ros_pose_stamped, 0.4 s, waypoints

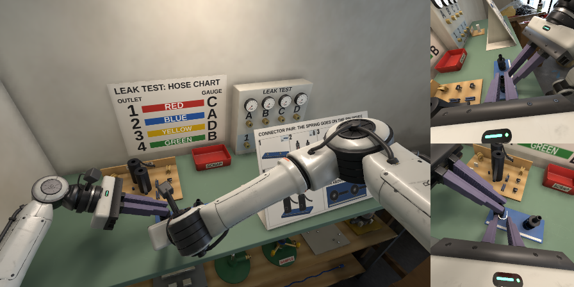R 519 17 47, 63 17 -75, 25 -97 0, 24. L 544 39 83, 5 -86 -52, -100 -5 -1, 12. Base. Camera 156 -21 552, 80 -19 -56, -23 -97 0
right_pose: {position: {x: 0.5194, y: 0.0173, z: 0.0470}, orientation: {x: -0.929, y: -0.118, z: -0.347, w: 0.046}}
right_gripper: {position: 0.0244}
left_pose: {position: {x: 0.5442, y: 0.0393, z: 0.0828}, orientation: {x: 0.630, y: -0.601, z: 0.358, w: 0.337}}
left_gripper: {position: 0.0120}
base: {forward: 0.0000, left: 0.0000, turn_left: 0.000}

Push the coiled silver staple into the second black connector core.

right_pose: {position: {x: 0.5186, y: 0.0192, z: 0.0468}, orientation: {x: -0.932, y: -0.084, z: -0.352, w: 0.031}}
right_gripper: {position: 0.0182}
left_pose: {position: {x: 0.5445, y: 0.0401, z: 0.0825}, orientation: {x: 0.628, y: -0.606, z: 0.354, w: 0.336}}
left_gripper: {position: 0.0084}
base: {forward: 0.0000, left: 0.0001, turn_left: 0.000}
